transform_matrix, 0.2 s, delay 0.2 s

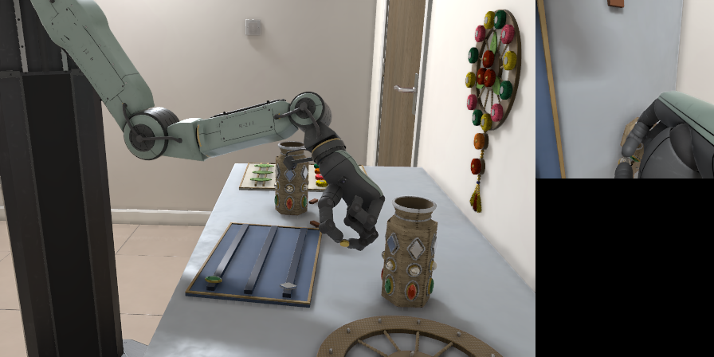R 645 354 68, 52 -57 -63, 40 82 -41, 2, tips 22 40 129, 24 69 131, 8 54 76, -14 52 67. Camera 1261 -188 431, -82 50 -29, 52 85 1
matrix: -0.753 0.399 0.524 0.645 0.037 0.820 -0.571 0.354 -0.657 -0.410 -0.632 0.068; gripper: 0.002; thumb: 0.022 0.040 0.129; index: 0.024 0.069 0.131; middle: 0.008 0.054 0.076; ring: -0.014 0.052 0.067

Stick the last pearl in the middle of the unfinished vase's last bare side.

matrix: -0.605 0.426 0.673 0.665 -0.157 0.764 -0.625 0.415 -0.781 -0.484 -0.395 0.076; gripper: 0.000; thumb: 0.022 0.047 0.126; index: 0.026 0.064 0.128; middle: 0.008 0.053 0.077; ring: -0.014 0.052 0.068
